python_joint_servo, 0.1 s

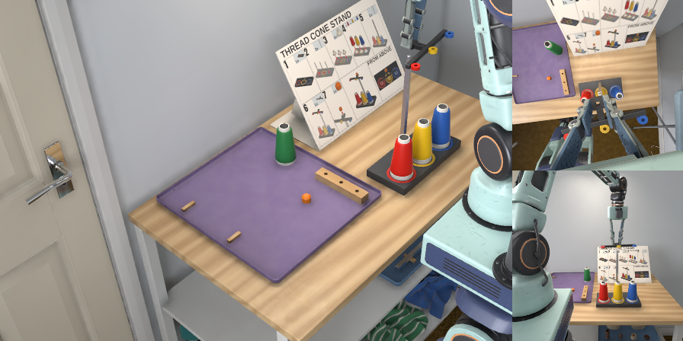R joints 23 22 -18 91 10 65 -49, 451 -290 377, 7 1 -100, 11 -99 0, 25. Torso joints 439. Base. Camera -394 1028 1287, 56 -52 -65, -72 -69 -7
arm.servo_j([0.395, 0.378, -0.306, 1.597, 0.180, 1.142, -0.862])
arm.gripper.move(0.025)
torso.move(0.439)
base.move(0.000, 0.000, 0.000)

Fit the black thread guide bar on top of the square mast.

arm.servo_j([0.387, 0.399, -0.323, 1.609, 0.185, 1.103, -0.780])
arm.gripper.move(0.017)
